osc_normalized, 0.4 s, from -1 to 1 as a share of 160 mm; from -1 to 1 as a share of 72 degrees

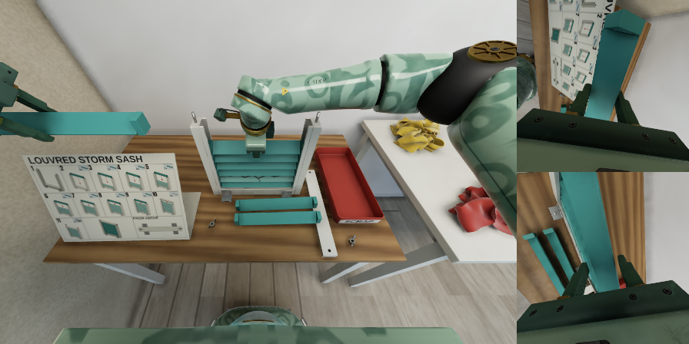R 561 6 971, 42 0 -91, 91 0 42, 53. L 456 421 1118, 42 0 -91, 91 0 42, 42. Base. Head 0 50. Camera 163 0 1320, 64 0 -77, 0 -100 0

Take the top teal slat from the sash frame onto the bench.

[0.028, 0.000, -0.061, 0.000, 0.000, 0.000, 0.03, 0.000, 0.000, 0.000, 0.000, 0.000, 0.000, 0.41, 0.000, 0.000, 0.000, 0.000, 0.000]
